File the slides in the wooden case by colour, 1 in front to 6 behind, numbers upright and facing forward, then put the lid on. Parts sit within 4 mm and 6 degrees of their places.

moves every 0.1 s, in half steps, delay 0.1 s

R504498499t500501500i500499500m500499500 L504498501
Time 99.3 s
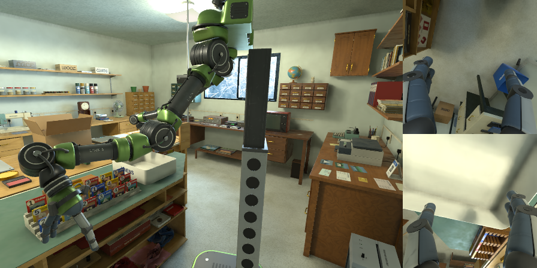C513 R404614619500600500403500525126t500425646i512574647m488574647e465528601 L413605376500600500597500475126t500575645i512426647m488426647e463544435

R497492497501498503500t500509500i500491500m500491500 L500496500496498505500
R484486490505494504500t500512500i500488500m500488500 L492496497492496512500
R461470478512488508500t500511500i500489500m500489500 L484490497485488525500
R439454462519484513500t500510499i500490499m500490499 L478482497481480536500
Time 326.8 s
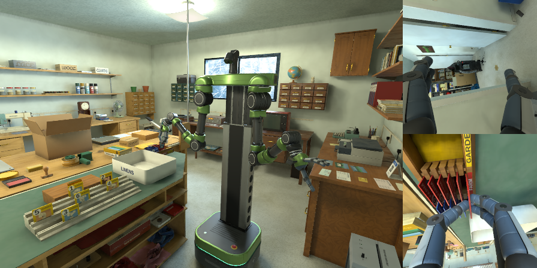C513 R418620697486593465583491445000t500492645i512507646m488508646e498617666 L635600473530531410490595529126t500575645i512426647m488426647e598617584

R504510506503500499500
R503512503506500496500
R499516496510500495500
R498520493513500494500
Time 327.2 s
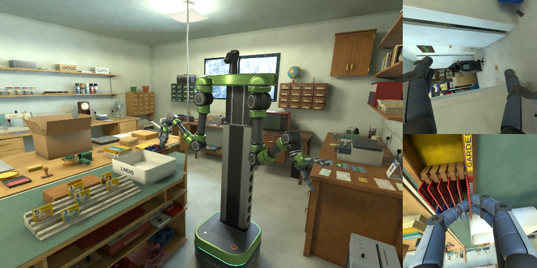C513 R419622697488594467583491445000t500492645i512507646m488508646e499617665 L635600473530531410490595529126t500575645i512426647m488426647e598617584

R497522490515500494500
R498520489515500494500t500507498i500492497m500492497
R497518490514500496500
R496514492510500497500
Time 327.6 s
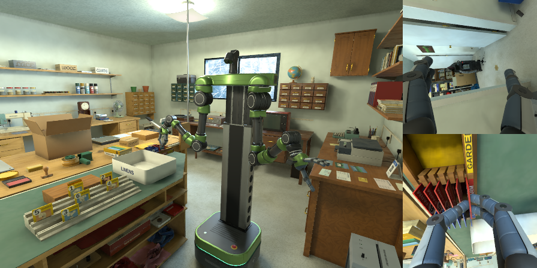C513 R418626695491597476583494444000t500492645i512507646m488507646e501617663 L635600473530531410490595529126t500575645i512426647m488426647e598617584

R499510497505500497500
hold
hold
hold
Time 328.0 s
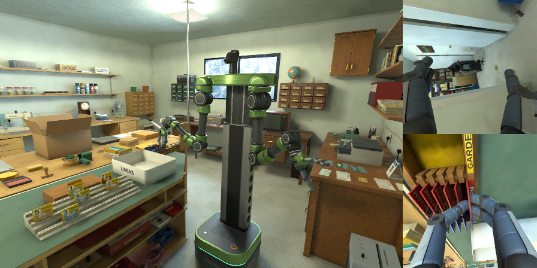C513 R418627695492597478583494444000t500492645i512507646m488507646e501617663 L635600473530531410490595529126t500575645i512426647m488426647e598617584

Rt500506497i500495497m500494497
R500496500t500502499i500498499m500498499
Rt500499500i500501500m500501500
R500492500
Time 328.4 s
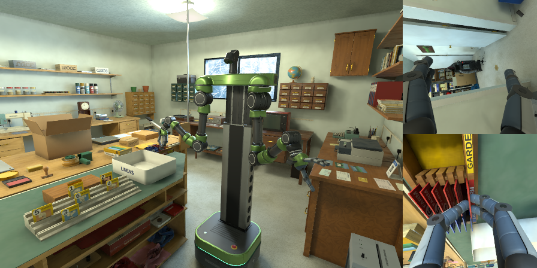C513 R418627695492597478583494444001t500491645i512508647m488508647e501617663 L635600473530531410490595529126t500575645i512426647m488426647e598617584

R502480501t500498500i500502500m500502500
R501464498t500497500i500503500m500503500
R498444476t500494500i500506500m500505500
R492436449i500505500
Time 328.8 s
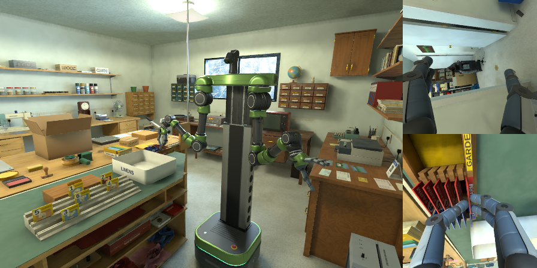C513 R418622694492597478583494444006t500488646i512511647m488511647e499617664 L635600473530531410490595529126t500575645i512426647m488426647e598617584

R486450415t500497500
R482472391
R480490377498500499500m500501500
R480498373
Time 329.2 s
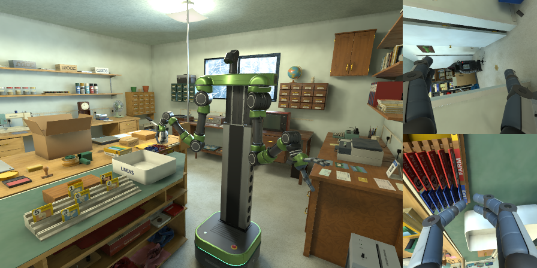C513 R415615677492597479583494444013t500485646i512514647m488514647e496617662 L635600473530531410490595529126t500575645i512426647m488426647e598617584

R480498373
R480498373497500501500
R480498373
R480498373496500501500
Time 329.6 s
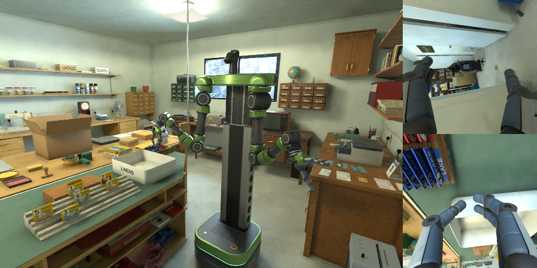C513 R411615654492597478583494444013t500485646i512514647m488514647e495616659 L635600473530531410490595529126t500575645i512426647m488426647e598617584

R479498375
R479498375
R479498375
R480498373
